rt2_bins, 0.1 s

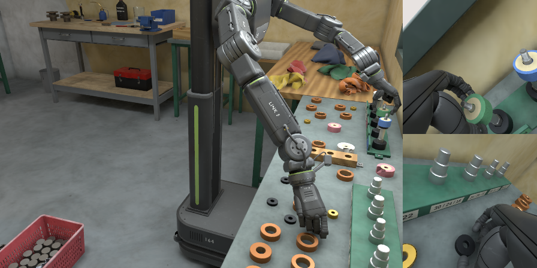R 454 -667 6, 19 9 -98, 42 -91 0, 26, tips 13 12 91, 13 66 91, 5 36 62, -9 33 55, -18 33 50. L 610 -52 114, 0 0 -100, -100 1 0, 42, tips 13 -12 104, 20 -68 105, 5 -66 105, -8 -36 47, -18 -35 43. Base. Camera 442 -1351 563, -35 83 -43, 92 39 0

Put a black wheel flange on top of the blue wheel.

0 128 128 128 128 128 128 172 128 128 128 128 128 128 128 128 128 128 128 128 128 128 128 128 129 138 128 128 128 79 128 128 128 128 128 128 128 127 128 128 128 129 128 128 129 128 128 128
